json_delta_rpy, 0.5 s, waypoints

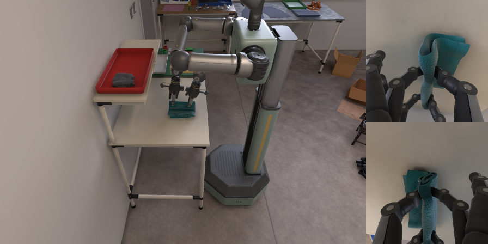R 499 -16 73, 15 16 -98, 3 -99 -15, 4, tips 0 -12 144, 23 78 145, 0 10 146, -23 89 140. L 391 -17 70, 27 -11 -96, 3 99 -10, 4, tips 0 16 143, 23 -78 145, 0 -6 146, -23 -84 143. Base. Camera 367 1243 1039, 4 -74 -67, -100 -3 -2

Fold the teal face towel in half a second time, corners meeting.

{"right": {"position": {"x": -0.2, "y": -3.8, "z": 16.9}, "rotation": {"roll": -0.4, "pitch": 0.1, "yaw": 0.0}, "grip": 0.00, "thumb": {"thumb_x": 0.0, "thumb_y": 23.8, "thumb_z": -12.8}, "index": {"index_x": 0.0, "index_y": -0.1, "index_z": 0.1}, "middle": {"middle_x": 0.0, "middle_y": -34.5, "middle_z": -21.4}, "ring": {"ring_x": 0.0, "ring_y": 0.5, "ring_z": 0.1}}, "left": {"position": {"x": -0.3, "y": -4.1, "z": 17.3}, "rotation": {"roll": -0.1, "pitch": 0.1, "yaw": 0.0}, "grip": 0.00, "thumb": {"thumb_x": 0.0, "thumb_y": -21.9, "thumb_z": -10.6}, "index": {"index_x": 0.0, "index_y": -0.4, "index_z": -0.1}, "middle": {"middle_x": 0.0, "middle_y": 35.2, "middle_z": -24.4}, "ring": {"ring_x": 0.0, "ring_y": -3.8, "ring_z": -2.8}}, "base": {"forward": -0.1, "left": 0.1, "turn_left": 0.0}}
